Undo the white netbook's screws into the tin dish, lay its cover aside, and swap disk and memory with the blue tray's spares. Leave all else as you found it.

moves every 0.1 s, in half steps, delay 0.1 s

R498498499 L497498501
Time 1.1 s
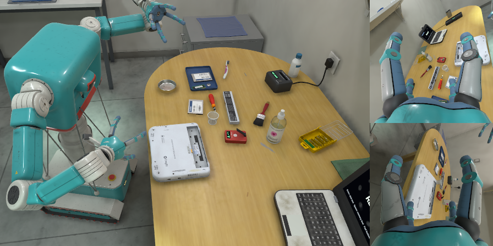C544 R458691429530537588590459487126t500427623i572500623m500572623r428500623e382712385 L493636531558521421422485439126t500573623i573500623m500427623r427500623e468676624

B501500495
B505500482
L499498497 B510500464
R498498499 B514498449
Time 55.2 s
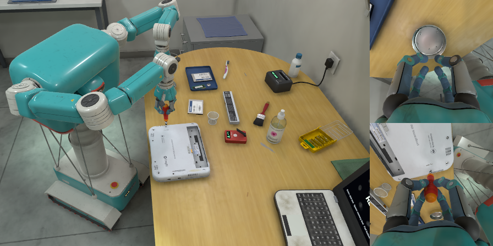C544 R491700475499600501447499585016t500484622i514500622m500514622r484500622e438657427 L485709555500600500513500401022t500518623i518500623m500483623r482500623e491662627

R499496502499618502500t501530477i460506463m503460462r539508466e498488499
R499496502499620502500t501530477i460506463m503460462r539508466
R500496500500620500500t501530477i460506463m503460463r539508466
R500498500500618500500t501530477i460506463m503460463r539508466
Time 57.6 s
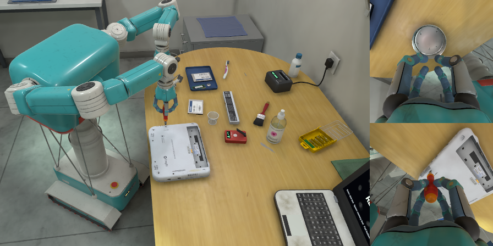C544 R492700475500600499521499402016t500485622i514500622m500515622r484500622e436648428 L485709555500600500513500401022t500518623i518500623m500482623r482500623e491662627

R499504502500378500500t501530477i461507464m504460464r538508466
R499504502498378499500t501529477i461507464m504460463r538508466
R499504502498378499500t501529477i461507464m504460463r538508466e501516496
R497504501501378498500t501529477i461507464m504460463r538508466
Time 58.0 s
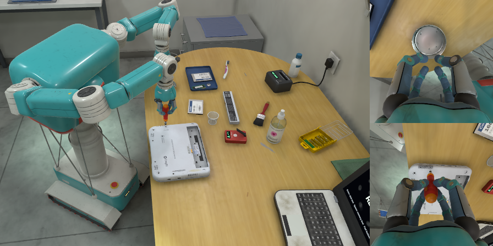C544 R492700475501600500589499454016t500485622i514500622m500515622r484500622e437651427 L485709555500600500513500401022t500518623i518500623m500482623r482500623e491662627

R497502501500378500500t501529477i461507464m504461464r538508466
R498502499500378500500t501529477i461507464m504461464r538508466e503514499
R498502499500378500500t501529477i461507464m504460463r538508466
R498502499499380497500t501529477i461507464m504460463r538508466
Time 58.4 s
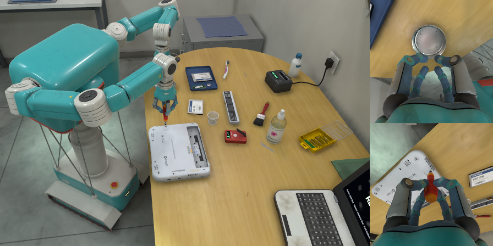C544 R491700475501600501592499539016t500485621i514500622m500515622r484500622e437654427 L485709555500600500513500401022t500518623i518500623m500483623r482500623e491662627

R498502499499380497500t501529477i461507465m504461464r538508466e503510499
R498502499499380497500t501529477i461507465m504461464r538508466
R498502499500380500500t501529478i462507466m504461464r538508466
R498502499500378500500t501529478i462507466m504461464r539508466
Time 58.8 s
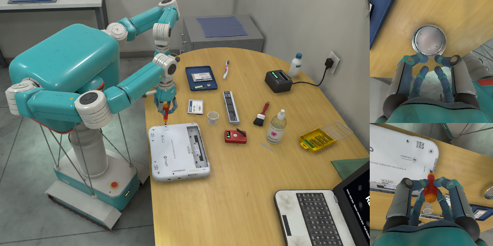C544 R491700475500600501529499596016t500485621i514500622m500515622r484500622e438656426 L485709555500600500513500401022t500518623i518500623m500483623r482500623e491662627

R499502497499378497500t501529478i461507465m504461464r538509466e504510501
R499502497499378497500t501529478i461507465m504461464r538509466
R499502497499378497500t501529478i461507465m504461464r538509466e502506501
R500502500501380498500t501529478i461507465m504461465r538509466
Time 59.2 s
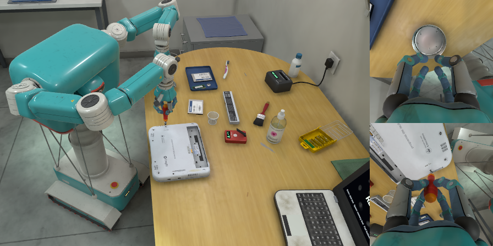C544 R491700475499600501445499583016t500485621i514500622m500515622r484500622e438658427 L485709555500600500513500401022t500518623i518500623m500483623r482500623e491662627

R500502500501378498500t501529478i461507465m504461465r538509466
R501502498499378497500t501529478i461507465m504461465r538509466e502508501
R499502497499378497500t501529478i461507465m504461465r538509466
R499502497501378498500t501529477i461507464m504461465r538509466
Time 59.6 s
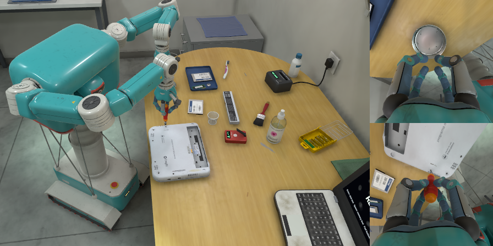C544 R491700475499600500401499511016t500485621i514500622m500515622r484500622e439660427 L485709555500600500513500401022t500518623i518500623m500482623r482500623e491662627

R500502500501404498500t501529477i461507464m504461464r538509466
R500502500501452498500t501529477i461507464m504461464r538509466e502500501
Rt501529478i461507465m504461465r538509467
R500502500498496499500t501529478i461507465m504461465r538509467
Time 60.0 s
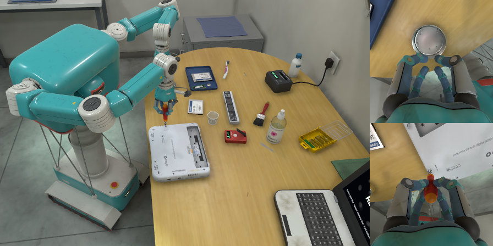C544 R491700475499600500414499450016t500485621i514500622m500515622r484500622e439660427 L485709555500600500513500401022t500518623i518500623m500482623r482500623e491662627

Rt501529477i461507464m504461464r538509466
Rt501529477i461507464m504461464r538509466
R500500500t501529478i461507465m504461465r538509467
R500494500t501529478i461507465m504461465r538509467
R500492500501524498500t501529477i461507464m504461464r538509466
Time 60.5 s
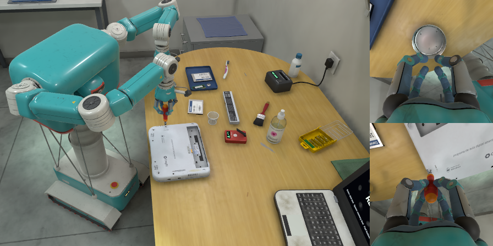C544 R491700475499600499414498449016t500485621i514500622m500515622r484500622e439660427 L485709555500600500513500401022t500518623i518500623m500482623r482500623e491662627

R497492501501572498500t501527480i462507467m504462467r536509470
R497494501500604500500t501523485i468508476m505468476r530510479
R497496501499618502500t501524484i467508475m505467474r531509478e498492499
R499498502499620502500t501526482i464507470m504461465r534509474
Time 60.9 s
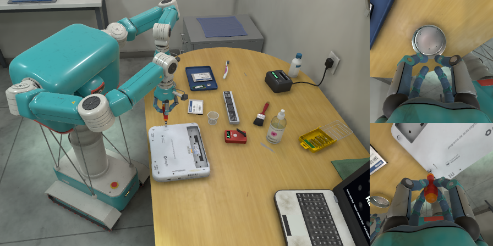C544 R491699475499600500400499491017t500484621i514500622m500515622r484500622e439660427 L485709555500600500513500401022t500518623i518500623m500482623r482500623e491662627

R499496502500618500500t501529479i461506465m503458459r537508469
R497498501500618500500t501530476i460506462m503458457r539508466e497488497
R497498501499618502500t501530477i460506463m504460463r539508467
R499496502499620502500t501530477i460506463m504462466r538508467
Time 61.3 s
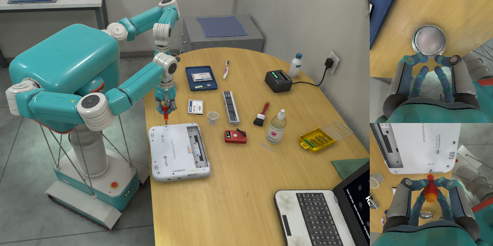C544 R491699475499600501429499571016t500484622i514500622m500514622r484500622e438658427 L485709555500600500513500401022t500518623i518500623m500483623r482500623e491662627

R499498502499620502500t501530477i461506464m504461465r538508467
R499496502500618500500t501530477i460506463m504460462r538508466
R499496502500618500500t501530477i460506463m504460462r538508467e496488499 Le500500500
R499496502499618502500t501530477i460506463m504460463r538508467
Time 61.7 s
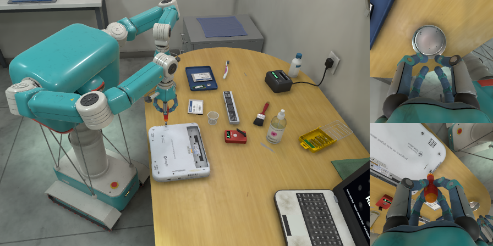C544 R491699475500600501510499600016t500485622i514500622m500515622r484500622e438657427 L485709555500600500513500401022t500518623i518500623m500482623r482500623e491662627

R500498500499618502500t501530477i460506463m504460463r538508466
R500498500500618500500t501530477i460506463m504460463r538508466e497486501
R500496500500620500500t501530477i460506463m504460463r538508466
R497496501499618502500t501530477i460506463m504460463r538508466
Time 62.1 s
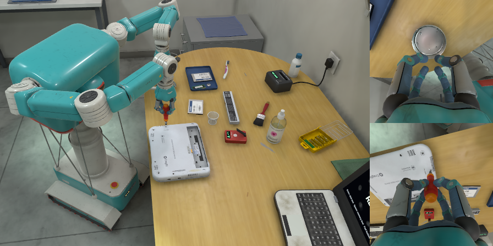C544 R492700475501600501583499556016t500485622i514500622m500515622r484500622e437654427 L485709555500600500513500401022t500518623i518500623m500483623r482500623e491662627

R497496501499618502500t501530477i460506463m504460463r538508466
R497498501500620500500t501530477i461506463m504460463r538508466e499484504
R498498499500618500500t501530477i461506463m504460463r538508466
R498496499500618500500t501530477i460506463m504460463r538508466
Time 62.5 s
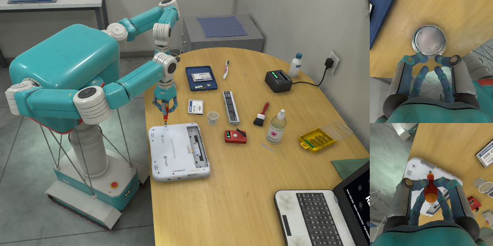C544 R492699475501600500596499473016t500485622i514500622m500515622r484500622e437651427 L485709555500600500513500401022t500518623i518500623m500483623r482500623e491662627

R498498499499618502500t501530477i460506463m504460463r538508466e496482505
R497496501499620502500t501530477i460506463m504460463r538508466
R497496501500618500500t501530477i461506463m504460463r538508466
R498498499500618500500t501530477i461506463m504460463r538508466
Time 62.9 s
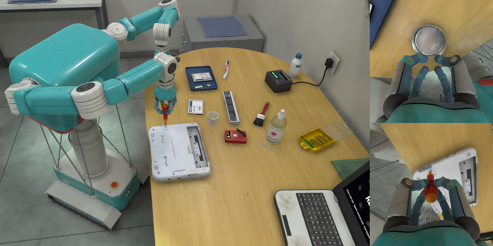C544 R491699475500600499540499408016t500485622i514500622m500515622r484500622e436647428 L485709555500600500513500401022t500518623i518500623m500483623r482500623e491662627

R498500499499620502500t501530477i460506463m504460463r538508466
R497502501499592502500t501529477i460506463m504460463r538508466e499486508
R499504502500546500500t501529477i460506463m504460463r538508466
R497504501500486500500t501528479i463507467m504462467r536509470
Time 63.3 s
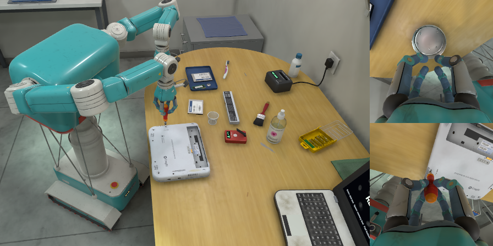C544 R491700475499600499462499408016t500485622i514500622m500515622r484500622e436645429 L485709555500600500513500401022t500518623i518500623m500483623r482500623e491662627

R500504500501428498500t501523485i468508476m505468476r531510478
R500502500501394498500t501526482i464507470m504464470r534509474
R499502502500382500500t501528478i461507465m504459460r537508469
R499502502500380500500t501530477i460506462m503458456r538508466e505518498
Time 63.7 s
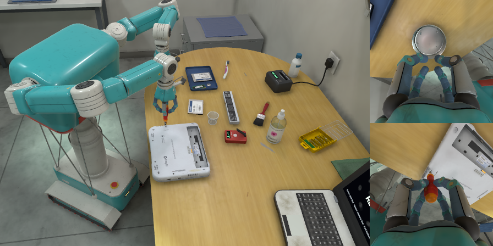C544 R491700475500600499500499400017t500484622i514500622m500515622r484500622e436647428 L485709555500600500513500401022t500518623i518500623m500483623r482500623e491662627

R499502502501376498500t501530477i460506463m504460462r538508467
R497502501501378498500t501530477i461506464m504462466r538508467e502512494
R498502499501378498500t501529477i461506464m504461466r538508467
R499502502501378498500t501529478i461506464m504460463r538508467
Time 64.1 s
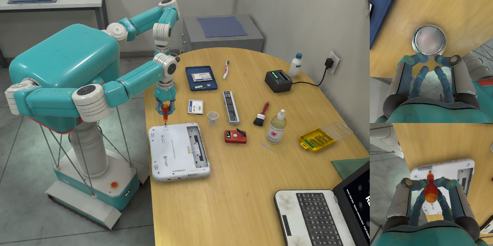C544 R492700475501600500577499436016t500485621i514500622m500515622r484500622e436650427 L485709555500600500513500401022t500518623i518500623m500483623r482500623e491662627

R499502502500378500500t501529478i461506464m504460462r538508467
R497502501498378499500t501529478i461506464m504460463r538508467e503514499
R497502501499378497500t501529478i461507464m504461464r538508467
R498502499499378497500t501529477i461507464m504461463r538508466
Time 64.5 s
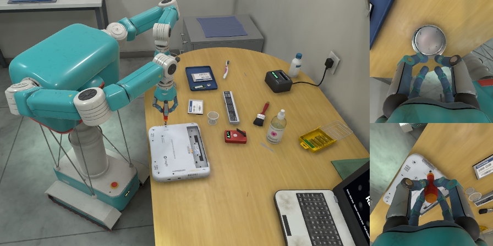C544 R491700475501600501598499518016t500485621i514500622m500515622r484500622e437653427 L485709555500600500513500401022t500518623i518500623m500482623r482500623e491662627

R498502499500380500500t501529477i461507464m504460463r538508466e503514499
R497502501500378500500t501529478i462507466m504460463r538508467
R497502501499378497500t501529478i462507466m504461464r538508467
R498502499499380497500t501529478i461507465m504461464r538508467e504510501
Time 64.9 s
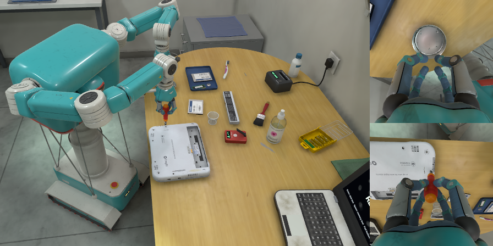C544 R491700475500600502549499587016t500485621i514500622m500515622r484500622e438656426 L485709555500600500513500401022t500518623i518500623m500483623r482500623e491662627

R498502499499380497500t501529478i461507465m504461464r538508467
R499502497499378497500t501529477i461507465m504460463r538508466
R499502497501378498500t501529478i462507466m504460464r538508467e504508501
R500502500500380500500t501529478i461507466m504461465r538508467
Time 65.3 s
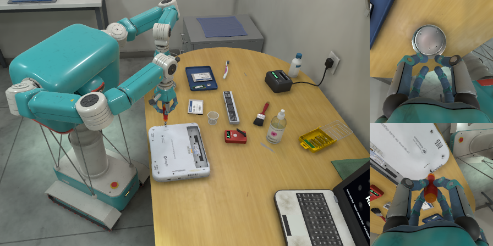C544 R491700475500600501464499593016t500485621i514500622m500515622r484500622e438658426 L485709555500600500513500401022t500518623i518500623m500483623r482500623e491662627

R500502500499378497500t501529478i461507465m504461465r538509467
R498502499499378497500t501529478i461507465m504461464r538509467
R499502497499378497500t501529478i461507465m504461464r538509467e499506497
R501502498501380498500t501529478i461507465m504461464r538509467
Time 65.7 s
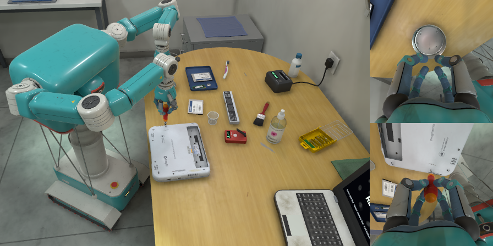C544 R491700475499600500405499532016t500485621i514500622m500515622r484500622e439659427 L485709555500600500513500401022t500518623i518500623m500482623r482500623e491662627

R500502500501378498500t501529477i461507464m504461464r538509466
R500502500501406498500t501529478i461507465m504461464r538509467
R500502500499452497500t501529478i461507465m504461464r538509467
Rt501529478i461507465m504461464r538509467
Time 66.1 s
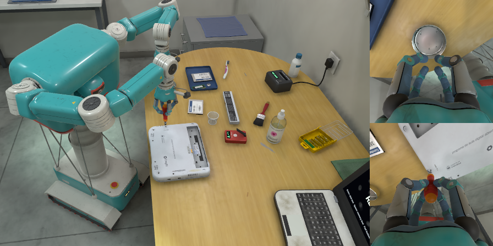C544 R491700475499600500411499454016t500485621i514500622m500515622r484500622e439660427 L485709555500600500513500401022t500518623i518500623m500482623r482500623e491662627

R500502500500496500500t501529478i461507464m504461464r538509467
Rt501529478i461507464m504461464r538509467
Rt501529478i461507464m504461464r538509467
R499498502t501529478i461507465m504461464r538509467
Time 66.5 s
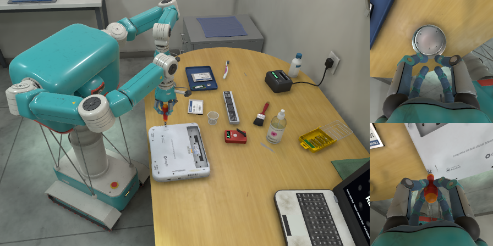C544 R491700475499600499414499449016t500485621i514500622m500515622r484500622e439660427 L485709555500600500513500401022t500518623i518500623m500482623r482500623e491662627

R499494502t501529478i461507465m504461464r538509467
R499492502500524500500t501529477i461507464m504460463r538509466
R497492501498572499500t501525483i465508472m505465472r533510475e498490499
R497492501498606499500t501525483i466508473m505466473r532510476e495488496
R497494501500618500500t501524485i467508475m505465472r531510479e497488497
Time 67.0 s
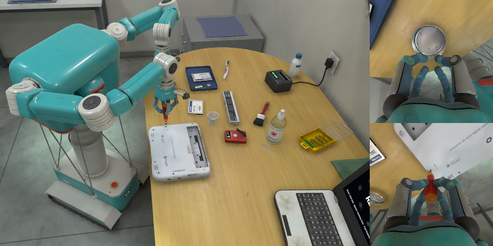C544 R491699475499600499402499480017t500484622i514500622m500515622r484500622e439660427 L485709555500600500513500401022t500518623i518500623m500482623r482500623e491662627

R500496500500620500500t501526482i464507470m504461464r534509474
R499496502499618502500t501529478i461506465m504458458r537508469
R497498503499618502500t501530476i460506462m503458457r539508466
R499498502499618502500t501530476i460506462m504460462r539508466e498494499
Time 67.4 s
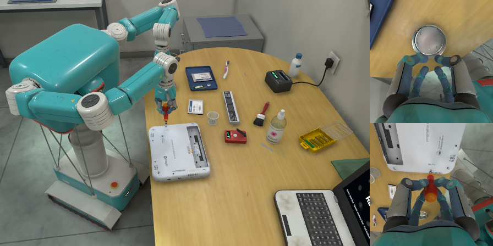C544 R491699475499600501422499563016t500484622i514500622m500514622r484500622e438658427 L485709555500600500513500401022t500518623i518500623m500482623r482500623e491662627

R499498502500620500500t501530477i460506463m504461465r538508467
R499496502500618500500t501530477i461506464m504461465r538508467
R499498502499618502500t501530477i461506464m504460463r539508467e498488499
R500496500499620502500t501530477i460506463m504460462r539508466
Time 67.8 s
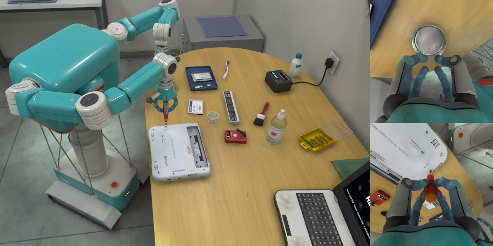C544 R491699475500600501498499600016t500485622i514500622m500515622r484500622e438657427 L485709555500600500513500401022t500518623i518500623m500482623r482500623e491662627

R500496500499620502500t501530477i460506463m504460463r538508467
R498498499499618502500t501530477i460506463m504460463r538508466e497488501
R500498500500618500500t501530477i461506463m504460463r538508466
R499496502500618500500t501530477i461506463m504460463r539508466
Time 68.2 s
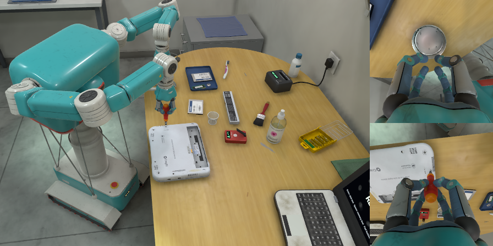C544 R491700475500600501576499565016t500485622i514500622m500515622r484500622e437654427 L485709555500600500513500401022t500518623i518500623m500482623r482500623e491662627

R497496501499618502500t501530477i461506464m504460463r538508467
R497496501499618502500t501530477i461506463m504460463r538508466e497484503
R499498502500620500500t501530477i460506463m504460463r538508466
R498498499500620500500t501530477i460506463m504460463r538508466
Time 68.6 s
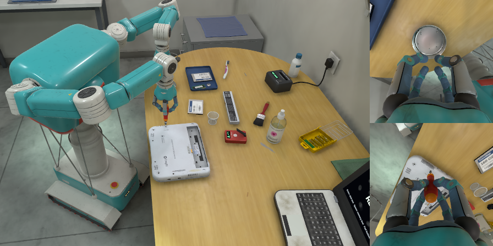C544 R492699475501600500599499483016t500485622i514500622m500515622r484500622e437651427 L485709555500600500513500401022t500518623i518500623m500483623r482500623e491662627

R498498499499620502500t501530477i461506464m504460463r538508467e498484506
R498496499499618502500t501530477i461506464m504460463r538508467
R497496501499618502500t501530477i461506463m504460463r538508466
R497498501500618500500t501530477i460506463m504460463r538508466
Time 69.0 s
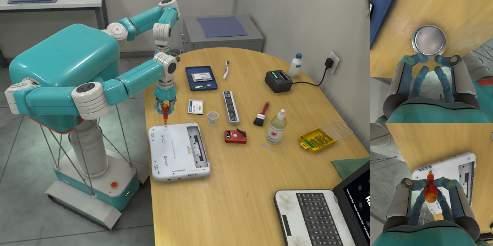C544 R491699475501600499550499413016t500485622i514500622m500515622r484500622e436648428 L485709555500600500513500401022t500518623i518500623m500482623r482500623e491662627

R498498499498618499500t501529477i460506463m504460463r538508466e495478507
R497498501499618502500t501529477i461506464m504460463r538508467
R497500501500592500500t501529477i461507464m504460463r538508466
R497506501500546500500t501529478i461506464m504460463r538508467
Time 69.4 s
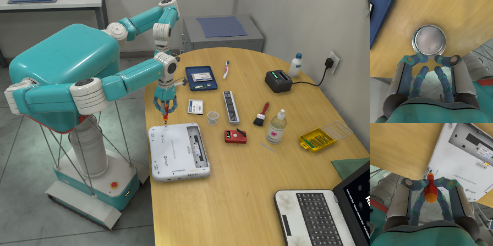C544 R491699475500600499467499406016t500485621i514500622m500515622r484500622e435644429 L485709555500600500513500401022t500518623i518500623m500483623r482500623e491662627

R498506499500488500500t501527481i463507469m505463469r536509472
R500506500500432500500t501529477i461507464m504461464r538508467
R500506500500398500500t501529477i460506463m504460461r538508466
R500506500500388500500t501529478i460507463m504460462r538508467e504518495
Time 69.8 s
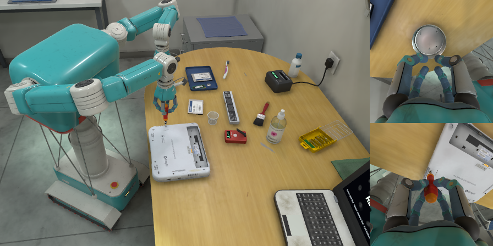C544 R491700475500600499486499401016t500485621i514500622m500515622r484500622e436645429 L485709555500600500513500401022t500518623i518500623m500483623r482500623e491662627

R500506500500384500500t501529478i461507465m504461464r538508467
R498506499500384500500t501529478i461507465m504461465r538508467
R498506499501384498500t501529478i461507465m504461464r538508467e503516493
R497506501501384498500t501529478i461507465m504460463r538508467
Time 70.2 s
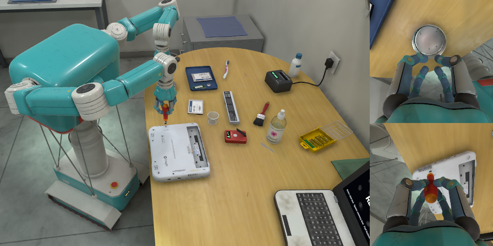C544 R491700475501600500564499423016t500485621i514500622m500515622r484500622e436649428 L485709555500600500513500401022t500518623i518500623m500482623r482500623e491662627

R499502502499386497500t501529477i461507464m504460463r538508466
R499502502498386499500t501529478i461507464m504460464r538508467
R499502502500386500500t501529478i461507464m504461464r538508467e503514499
R497502501500384500500t501529478i461507465m504460464r538508467
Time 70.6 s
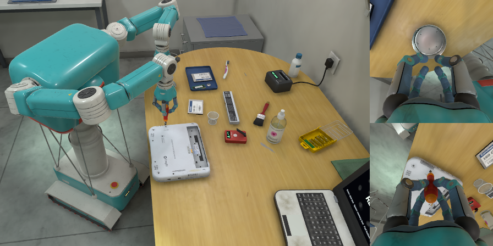C544 R492700475501600500600499496016t500485621i514500622m500515622r484500622e437652427 L485709555500600500513500401022t500518623i518500623m500482623r482500623e491662627

R498502499499386497500t501529478i461507465m504460463r538509467
R498502499499386497500t501529478i461507465m504460463r538509467
R497502501500386500500t501529478i461507465m504460463r538509467e502508501
R497502501500384500500t501529478i461507466m504461464r538509467
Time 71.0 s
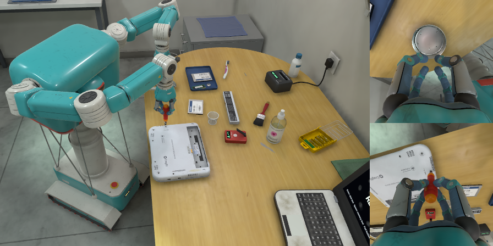C544 R491700475501600501571498571016t500485621i514500622m500515622r484500622e437655426 L485709555500600500513500401022t500518623i518500623m500483623r482500623e491662627

R498502499499384497500t501529478i461507465m504461464r538509467
R498502499499386497500t501529478i461507465m504461464r538509467
R500502500499386497500t501529478i461507465m504461464r538509467
R498502499498386499500t501529478i461507466m504461464r538509467e503506503
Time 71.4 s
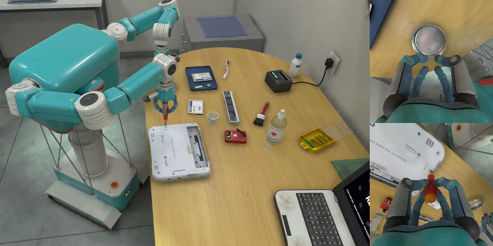C544 R491700475500600502495498600016t500485621i514500622m500515622r484500622e438656426 L485709555500600500513500401022t500518623i518500623m500483623r482500623e491662627

R498500499498386499500t501529478i461507466m504461464r538509467
R500500500501386498500t501529478i461507465m504461464r538509467
R501502498501386498500t501529478i461507464m504461464r538509467
R499502497499386497500t501529478i461507465m504461464r538509467
